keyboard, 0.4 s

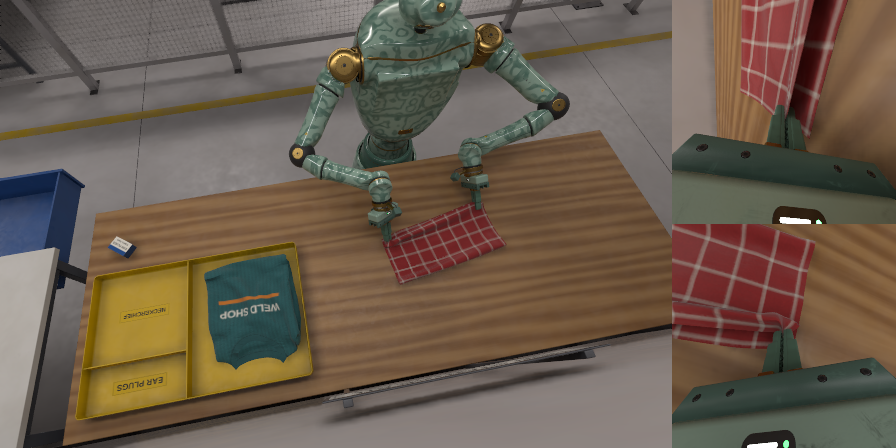R 158 1113 464, 18 79 -59, -73 -29 -61, 2. L 503 1116 589, 20 62 -76, -17 79 60, 2. Base. Camera 1137, -2 91 42, 100 3 0

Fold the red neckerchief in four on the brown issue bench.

R> a2 w5 k1 x2 L> a2 w4 k1 x1
